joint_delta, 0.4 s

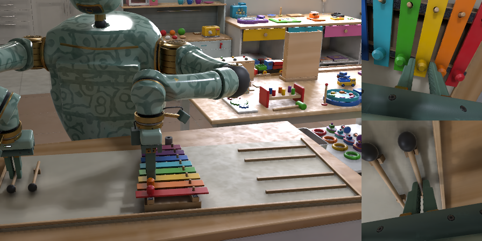R joints 109 13 -102 63 -113 118 -8, 571 -99 889, -24 -8 -97, 31 -95 0, 7. L joints 104 43 -84 88 130 -119 11, 576 257 925, 0 0 -100, 96 29 0, 25. Torso joints 220. Base. Camera 1628 495 1456, -93 -15 -35, -16 99 0

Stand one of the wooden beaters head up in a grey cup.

R519511510532503501503493 L520506497493528479501503 B500500500
